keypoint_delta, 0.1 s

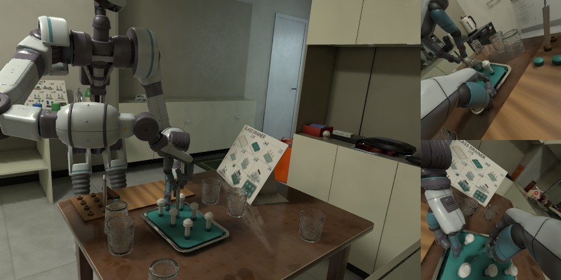R -86 427 1010, 2 100 0, 95 -2 30, 0, tips 18 44 153, 26 71 154, 9 55 88. L -120 548 1142, -1 100 -4, -14 4 99, 0, tips 45 -95 117, 40 -136 150, 8 -50 80. Base. Camera 572, 2 24 97, 100 -7 0

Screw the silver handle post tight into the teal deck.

R501500499499501499499501499t505500500i498501500m500500500 L500511495500498515500501515t500500500i499510503m500500500 B500500500
